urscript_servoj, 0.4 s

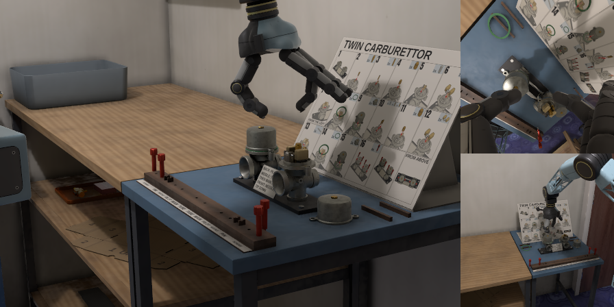R joints -44 49 -46 93 32 48 47, 794 133 957, 12 -14 -98, 53 -83 18, 56, tips 0 -41 164, 30 122 159, 0 39 166, -30 124 157. Torso joints 511. Base. Camera -172 -953 1232, 59 77 -24, 79 -62 -3
servoj([-0.7640, 0.8488, -0.7950, 1.6178, 0.5610, 0.8327, 0.8154])
rq_move(160)
set_thumb([0.000, -0.041, 0.164])
set_index([0.030, 0.122, 0.159])
set_middle([0.000, 0.039, 0.166])
set_ring([-0.030, 0.124, 0.157])
set_torso([0.511])
set_base([0.000, 0.000, 0.0000])

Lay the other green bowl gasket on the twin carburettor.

servoj([-0.7990, 0.9614, -0.7975, 1.4751, 0.7148, 0.8672, 1.1339])
rq_move(161)
set_index([0.030, 0.126, 0.156])
set_base([0.000, 0.000, 0.0002])
